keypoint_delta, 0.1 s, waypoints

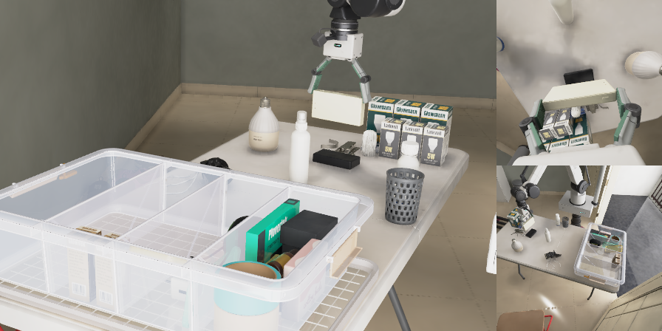R 229 372 1658, 0 100 0, -82 0 57, 124. Base. Camera 538, 1 31 95, 100 -3 0

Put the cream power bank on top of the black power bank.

R506542508470500524531501477 B500500500
